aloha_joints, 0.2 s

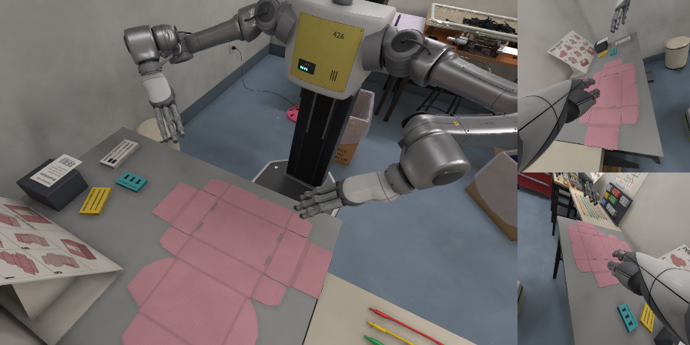R joints 32 60 -13 120 87 -83 -3, 566 -279 965, -8 6 -99, 58 82 0, 39, tips 31 105 101, 29 155 105, 5 165 110, -19 156 105. L joints 53 82 -49 121 101 -53 -6, 567 283 965, -8 -6 -99, -58 82 0, 39, tips 31 -105 101, 29 -155 105, 5 -166 110, -19 -156 105. Torso joints 673. Base. Camera 1006 287 1484, -59 -33 -74, -54 84 6
[0.927, 1.434, -0.859, 2.104, 1.757, -0.927, -0.096, 0.38, 0.031, -0.105, 0.101, 0.029, -0.155, 0.105, 0.005, -0.166, 0.110, -0.019, -0.156, 0.105, 0.564, 1.039, -0.222, 2.098, 1.517, -1.440, -0.052, 0.37, 0.031, 0.105, 0.101, 0.029, 0.155, 0.105, 0.005, 0.165, 0.110, -0.019, 0.156, 0.105, 0.673, 0.000, 0.000, 0.000]

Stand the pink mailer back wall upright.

[0.930, 1.404, -0.870, 2.051, 1.760, -0.953, -0.149, 0.38, 0.031, -0.105, 0.101, 0.029, -0.155, 0.105, 0.005, -0.166, 0.110, -0.019, -0.156, 0.105, 0.600, 1.009, -0.270, 2.047, 1.488, -1.445, -0.088, 0.38, 0.030, 0.104, 0.101, 0.029, 0.155, 0.105, 0.005, 0.165, 0.110, -0.019, 0.156, 0.105, 0.673, 0.000, 0.000, 0.000]
